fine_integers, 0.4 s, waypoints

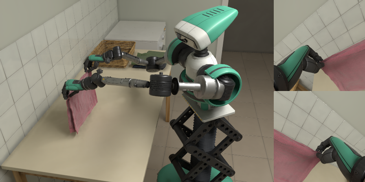R 584 -383 281, 47 -16 -87, 75 -44 49, 0, tips 15 44 122, 22 58 127, 5 59 128, -13 48 122, -28 50 110. L 718 -129 284, 41 -29 -86, -79 36 -50, 0, tips 20 -37 124, 21 -54 127, 5 -50 126, -13 -47 122, -28 -49 109. Base. Camera 676 1178 1046, -21 -83 -52, -96 27 -4
58396,-38338,28097,23258,13772,4697,0,1471,4373,12183,2238,5786,12664,455,5909,12793,-1278,4780,12207,-2797,4965,10962,71840,-12915,28388,-15071,24180,-7067,0,1959,-3688,12400,2149,-5359,12659,493,-5014,12639,-1272,-4686,12181,-2804,-4898,10949,0,0,0

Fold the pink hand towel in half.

56162,-37357,27195,23147,13647,4835,0,2101,7584,10294,1881,3173,11434,495,4155,11902,-1274,4762,12200,-2790,4961,10963,69828,-11758,27424,-14898,24105,-7295,0,2057,-7586,10184,1816,-2558,11271,496,-3614,11842,-1256,-4713,12199,-2786,-4973,10941,5,-2,2
